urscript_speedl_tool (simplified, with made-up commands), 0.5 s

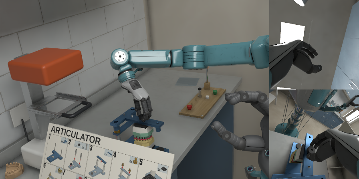R -29 535 1032, 0 100 0, 50 0 -87, 27, tips 15 25 125, 24 67 126, 6 67 126. L 127 257 472, -85 -52 0, -52 84 -13, 36, tips 15 -21 124, 24 -72 126, 6 -72 125. Base. Camera 1600, -4 38 92, 99 11 0

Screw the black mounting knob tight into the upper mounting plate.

right: speedl(in_tool([-0.001, 0.000, 0.006, 0.01, 0.00, 0.22]), a=5)
right: rq_move(234)
right: set_thumb([0.002, 0.022, -0.006])
right: set_index([-0.002, -0.012, -0.003])
right: set_middle([0.000, -0.010, -0.005])
left: speedl(in_tool([0.000, 0.000, 0.000, 0.00, 0.00, 0.00]), a=5)
left: rq_move(158)
left: set_thumb([0.000, 0.000, 0.000])
left: set_index([0.000, 0.000, 0.000])
left: set_middle([0.000, 0.000, 0.000])
set_base([0.000, 0.000, 0.000])
